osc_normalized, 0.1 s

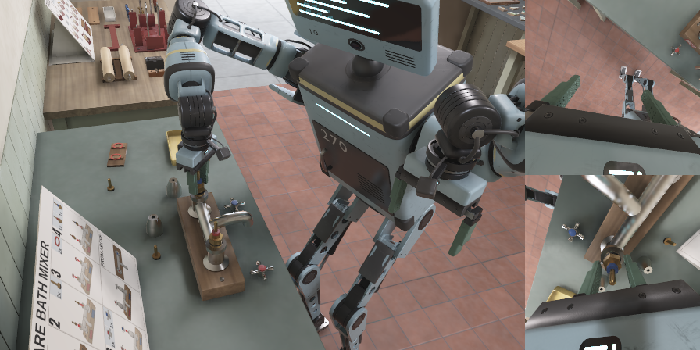R 459 -170 133, 0 0 -100, 89 45 0, 40. L 339 351 342, 0 0 -100, 0 -100 0, 110. Base. Camera 900 587 850, -51 -60 -62, -79 62 5

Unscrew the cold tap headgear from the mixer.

[-0.002, -0.005, -0.001, -0.001, 0.006, -0.048, 0.27, 0.000, 0.000, 0.000, 0.000, 0.000, 0.000, -1.00, 0.000, 0.000, 0.000]
